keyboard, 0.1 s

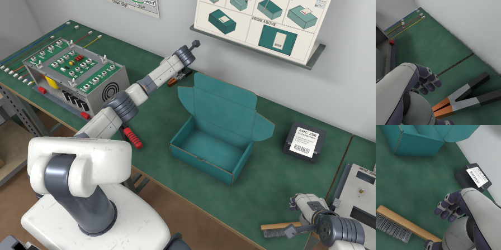R 285 846 334, 0 100 4, -5 -4 100, 46, tips 15 16 124, 21 77 125, 4 77 125, -12 78 121, -27 81 110. L -110 861 1030, 6 98 20, 78 8 -62, 61, tips 15 -8 125, 21 -84 125, 4 -84 125, -12 -85 122, -27 -85 109. Base. Camera 913, -4 77 64, 100 5 0

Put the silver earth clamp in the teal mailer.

R> f11 s1 x8 thumb 0 1 0 index 0 -2 0 middle 0 -2 0 ring 0 -2 0 little 0 -1 0 L> f11 x7 thumb 0 -1 0 index 0 2 0 middle 0 2 0 ring 0 2 0 little 0 2 0
